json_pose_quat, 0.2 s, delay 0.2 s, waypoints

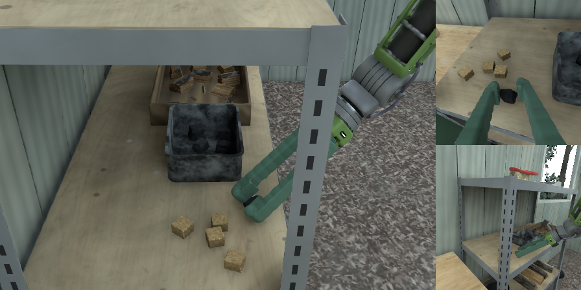R 615 326 27, 30 71 -64, 92 -39 0, 36. Camera 187 848 605, 58 -59 -56, -71 -70 1
{"arm": {"position": [0.615, 0.326, 0.027], "rotation": [0.233, -0.754, -0.501, -0.354], "gripper": 0.036}}

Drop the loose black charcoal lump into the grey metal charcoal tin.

{"arm": {"position": [0.627, 0.329, 0.050], "rotation": [0.236, -0.753, -0.498, -0.360], "gripper": 0.013}}
